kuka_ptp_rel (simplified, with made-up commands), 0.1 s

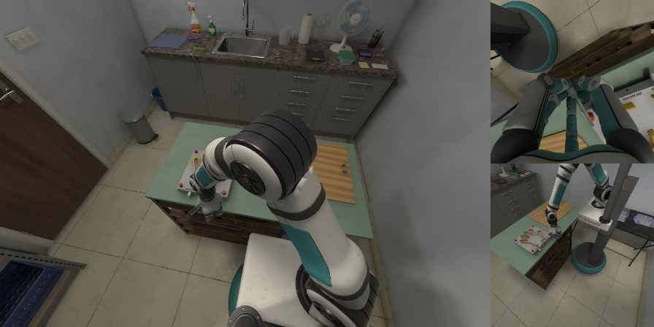R joints -61 33 117 7 33 49, 265 404 922, -8 -1 -100, 99 11 -8, 18, tips 0 -15 145, 13 -3 145, 10 12 143, -13 15 143, -13 -4 146. Torso joints 763. Base. Head 12 54. Camera 12 204 1699, 57 11 -81, 20 -98 0

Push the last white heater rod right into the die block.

PTP_REL {A1 -1.54, A2 0.45, A3 -0.56, A4 0.10, A5 0.00, A6 1.46}
GRIP(2.8)
SET_ring({ring_x 1.7, ring_y -0.2, ring_z -1.0})
SET_little({little_x -0.1, little_y -1.3, little_z 0.0})
